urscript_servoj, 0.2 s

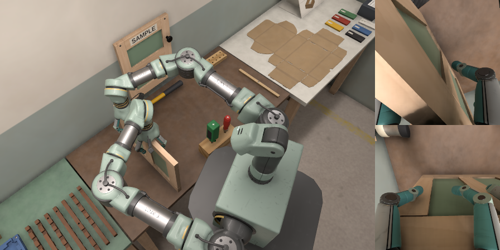R joints 101 20 -107 72 -105 98 71, 593 -128 208, -2 0 -100, -62 78 1, 66, tips 0 -41 147, 35 20 147, -36 21 147. L joints 92 2 -87 87 -125 114 117, 458 -77 208, -2 1 -100, 36 93 0, 65, tips 0 41 146, 35 -20 146, -35 -21 147. Torso joints 396. Base. Camera 60 353 1233, 25 -48 -84, -91 -42 -3
servoj([1.7710, 0.3538, -1.8622, 1.2571, -1.8407, 1.7190, 1.2307]) # right
rq_move(137) # right
set_thumb([0.000, -0.041, 0.147]) # right
set_index([0.035, 0.020, 0.147]) # right
set_middle([-0.036, 0.021, 0.147]) # right
servoj([1.6005, 0.0295, -1.5222, 1.5245, -2.1864, 1.9913, 2.0413]) # left
rq_move(138) # left
set_thumb([0.000, 0.041, 0.146]) # left
set_index([0.035, -0.020, 0.146]) # left
set_middle([-0.035, -0.021, 0.147]) # left
set_torso([0.396])
set_base([0.000, 0.000, 0.0000])

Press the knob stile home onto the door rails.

servoj([1.7364, 0.2560, -1.8985, 0.9055, -1.8092, 1.7481, 0.9654]) # right
set_index([0.035, 0.020, 0.146]) # right
servoj([1.6146, -0.0728, -1.5589, 1.2108, -2.1640, 1.9454, 1.8518]) # left
rq_move(137) # left
set_index([0.035, -0.020, 0.147]) # left
